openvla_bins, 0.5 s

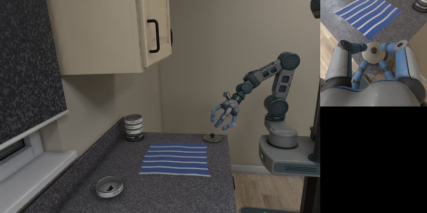R 326 94 1288, -62 75 -22, 1 28 96, 54, tips 0 -36 158, 36 0 158, 0 36 158, -37 0 158. Base. Camera 572, -6 -95 -29

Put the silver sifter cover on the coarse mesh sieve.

117 142 124 128 128 128 85 128 128 128 128 128 128 128 128 128 128 128 128 128 128 128
